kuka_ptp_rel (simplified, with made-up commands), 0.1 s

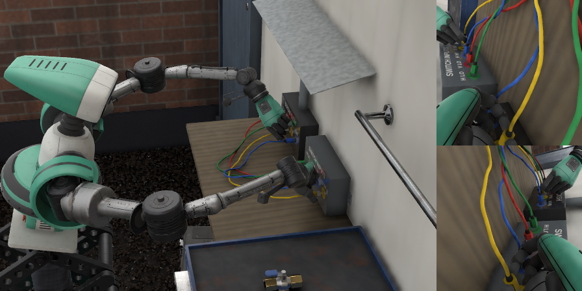R joints 116 42 -93 58 128 -58 -97, 741 -221 967, 61 3 -79, -5 100 -1, 3, tips 17 34 106, 19 59 108, 7 45 62, -10 43 56, -22 42 51. L joints 119 32 -97 63 116 -53 -80, 741 122 967, 61 8 -79, 3 99 13, 3, tips 18 -33 106, 19 -59 108, 7 -45 63, -10 -43 56, -22 -42 51. Torso joints 141. Base. Camera 252 -1611 2020, 14 84 -52, 99 -16 -1

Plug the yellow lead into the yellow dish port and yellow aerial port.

R: PTP_REL {A1 -0.19, A2 -0.71, A3 0.18, A4 -1.18, A5 0.09, A6 -0.29, A7 -0.42}
R: GRIP(0.0)
L: PTP_REL {A1 -0.25, A2 -0.52, A3 0.19, A4 -1.00, A5 0.16, A6 -0.20, A7 -0.52}
L: GRIP(0.0)
